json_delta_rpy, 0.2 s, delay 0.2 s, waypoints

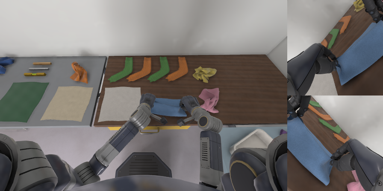R 426 -230 848, 31 -1 -95, 93 21 30, 0, tips 16 40 125, 22 51 126, 6 51 126, -13 47 122, -28 49 109. L 441 -40 847, 31 -2 -95, -90 32 -30, 0, tips 18 -56 120, 17 -64 127, 5 -39 120, -13 -47 122, -28 -50 109. Base. Head 0 57. Camera 101 -1 1470, 54 0 -84, 0 -100 0

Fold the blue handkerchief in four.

{"right": {"position": {"x": 16.9, "y": 0.1, "z": 0.9}, "rotation": {"roll": -0.4, "pitch": -1.1, "yaw": 0.0}, "thumb": {"thumb_x": 5.1, "thumb_y": 42.0, "thumb_z": -24.3}, "index": {"index_x": -3.1, "index_y": -24.5, "index_z": -12.2}, "middle": {"middle_x": -1.6, "middle_y": -13.6, "middle_z": -6.8}, "ring": {"ring_x": 0.0, "ring_y": -0.1, "ring_z": 0.0}, "little": {"little_x": -0.1, "little_y": 0.3, "little_z": 0.0}}, "left": {"position": {"x": 15.6, "y": -0.3, "z": 0.7}, "rotation": {"roll": -0.2, "pitch": -1.0, "yaw": 0.0}, "thumb": {"thumb_x": 3.2, "thumb_y": -24.0, "thumb_z": -17.3}, "index": {"index_x": 2.9, "index_y": 27.7, "index_z": -10.8}, "middle": {"middle_x": 0.1, "middle_y": 0.2, "middle_z": -0.8}, "ring": {"ring_x": 0.0, "ring_y": -0.9, "ring_z": 0.0}, "little": {"little_x": 0.0, "little_y": -0.8, "little_z": -0.1}}, "base": {"forward": 0.2, "left": 0.0, "turn_left": 0.0}}
